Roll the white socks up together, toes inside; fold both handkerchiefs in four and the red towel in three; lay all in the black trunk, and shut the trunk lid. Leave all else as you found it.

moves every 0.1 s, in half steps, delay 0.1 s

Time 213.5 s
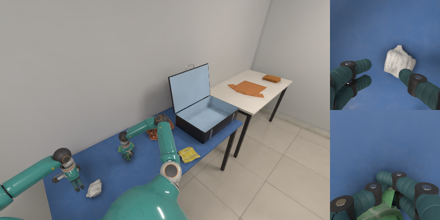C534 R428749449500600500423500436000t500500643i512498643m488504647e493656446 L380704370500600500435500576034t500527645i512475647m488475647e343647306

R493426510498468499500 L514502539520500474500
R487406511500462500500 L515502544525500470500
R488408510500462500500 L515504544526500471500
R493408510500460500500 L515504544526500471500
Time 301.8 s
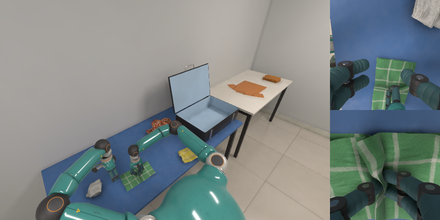C534 R449750418500600500582500557000t500491646i512504646m488505646e515669445 L422704384500600500435500576039t500529646i512472646m488472646e407639311

hold
hold
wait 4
R500474500
R500444500
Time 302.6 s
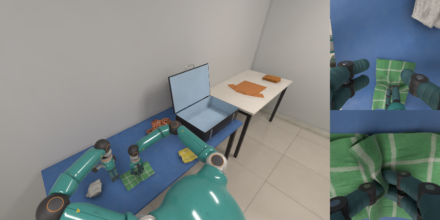C534 R449748418500600500582500557000t500493645i512504646m488504646e515668445 L422704384500600500435500576039t500529646i512472646m488472646e407639311

R500426500t500532478i500475485
R503428499
R504430502
R506432505
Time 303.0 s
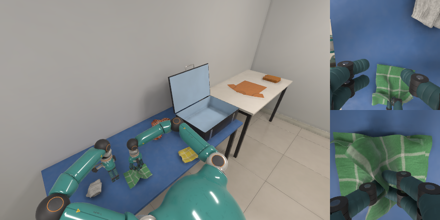C534 R449734418500600500582500557000t500493645i512504646m488504646e517662445 L422704384500600500435500576039t500529646i512472646m488472646e407639311

R512432511
R522436518
R532438526
R534444529
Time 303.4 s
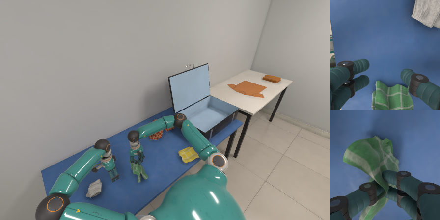C534 R453720421500600500582500557000t500493645i512504646m488504646e522655446 L422704384500600500435500576039t500529646i512472646m488472646e407639311

R522466518
R508490506
hold
hold
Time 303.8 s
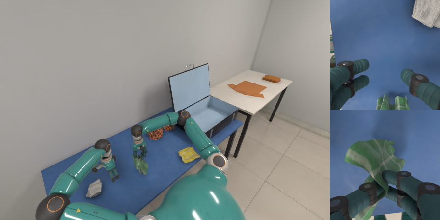C534 R457714425500600500582500557000t500493645i512504646m488504646e527652449 L422704384500600500435500576039t500529646i512472646m488472646e407639311

hold
hold
hold
hold
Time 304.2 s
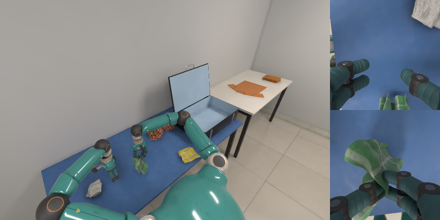C534 R457714425500600500582500557000t500493645i512504646m488504646e527652449 L422704384500600500435500576039t500529646i512472646m488472646e407639311

hold
hold
hold
hold
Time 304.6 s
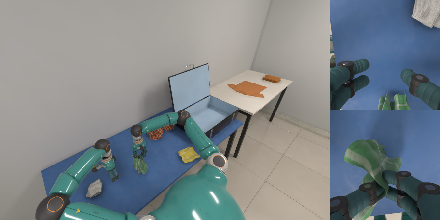C534 R457714425500600500582500557000t500493645i512504646m488504646e527652448 L422704384500600500435500576039t500529646i512472646m488472646e407639311

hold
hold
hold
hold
